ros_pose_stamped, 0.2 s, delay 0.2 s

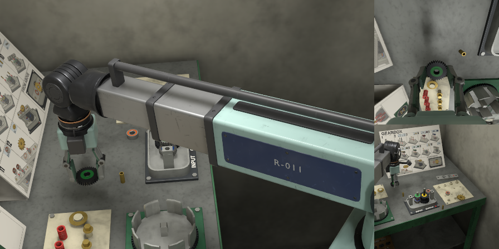R 699 19 62, 0 0 -100, -80 -61 0, 46. Base. Camera -43 654 934, 47 -63 -62, -83 -56 -5
pose: {position: {x: 0.6993, y: 0.0190, z: 0.0619}, orientation: {x: 0.896, y: -0.444, z: -0.001, w: 0.001}}
gripper: {position: 0.0463}
base: {forward: 0.0000, left: 0.0000, turn_left: 0.000}

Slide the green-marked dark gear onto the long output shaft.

pose: {position: {x: 0.6780, y: -0.0452, z: 0.1372}, orientation: {x: 0.896, y: -0.443, z: -0.001, w: 0.001}}
gripper: {position: 0.0364}
base: {forward: 0.0001, left: -0.0001, turn_left: 0.000}
